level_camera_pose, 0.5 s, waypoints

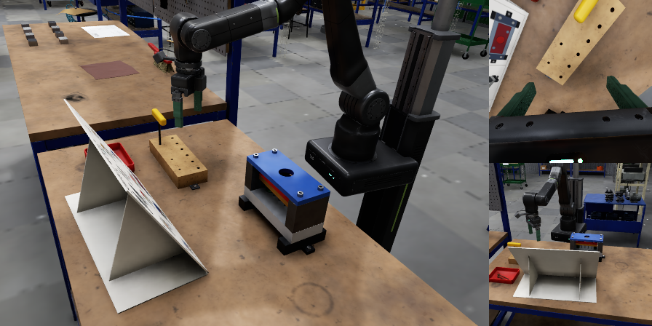R -125 440 985, 0 100 -1, 31 0 95, 110. Base. Camera 624, 3 51 86, 100 -6 0
R469610496500600499531500595110 B500500500

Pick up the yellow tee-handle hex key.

R446613515500600500457500590110
